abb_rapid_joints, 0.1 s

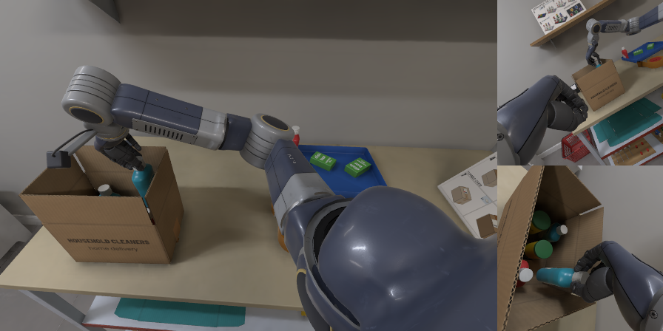R joints 27 87 -66 81 52 -98 21, 588 -168 263, -6 -37 -93, 96 25 -16, 20, tips 15 30 124, 21 62 125, 4 68 126, -13 60 122, -27 62 109. L joints 84 76 -50 84 131 -95 -41, 397 342 353, 9 -50 -86, -51 72 -47, 0, tips 15 -41 123, 21 -51 125, 5 -50 125, -13 -51 122, -28 -53 109. Torso joints 610. Base. Head -45 41. Camera 94 -59 630, 53 -54 -65, -71 -70 0
T_ROB_R: MoveAbsJ [27.1,87.5,-66.0,81.0,52.4,-97.7,21.1], vmax, fine, tool0;
T_ROB_R: g_MoveTo 20.0;
T_ROB_R: Set_thumb [15.3,30.2,123.9];
T_ROB_R: Set_index [21.0,62.4,125.0];
T_ROB_R: Set_middle [4.4,67.9,125.6];
T_ROB_R: Set_ring [-12.9,59.9,121.9];
T_ROB_R: Set_little [-27.1,61.6,109.3];
T_ROB_L: MoveAbsJ [84.1,75.8,-50.5,83.6,131.5,-95.4,-41.3], vmax, fine, tool0;
T_ROB_L: g_MoveTo 0.0;
T_ROB_L: Set_thumb [14.6,-41.1,123.3];
T_ROB_L: Set_index [21.0,-51.1,125.4];
T_ROB_L: Set_middle [4.5,-49.5,124.6];
T_ROB_L: Set_ring [-12.6,-50.9,121.9];
T_ROB_L: Set_little [-27.9,-52.6,109.0];
Set_torso [610.2];
Set_base [0.0,0.0,0.0];
Set_head [-45.3,40.7];

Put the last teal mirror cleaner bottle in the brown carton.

T_ROB_R: MoveAbsJ [28.3,81.8,-69.1,83.4,48.2,-94.3,22.7], vmax, fine, tool0;
T_ROB_R: g_MoveTo 5.0;
T_ROB_R: Set_thumb [15.3,44.2,119.9];
T_ROB_R: Set_index [20.5,58.3,123.9];
T_ROB_R: Set_middle [4.9,58.2,121.7];
T_ROB_R: Set_ring [-12.9,59.7,121.8];
T_ROB_R: Set_little [-27.2,61.5,109.3];
T_ROB_L: Set_thumb [14.8,-43.5,123.0];
T_ROB_L: Set_index [21.2,-48.2,124.3];
T_ROB_L: Set_middle [4.6,-48.5,124.3];
T_ROB_L: Set_ring [-12.6,-51.3,121.9];
T_ROB_L: Set_little [-27.9,-53.0,109.0];
Set_base [0.1,0.0,0.0];
Set_head [-45.2,40.8];
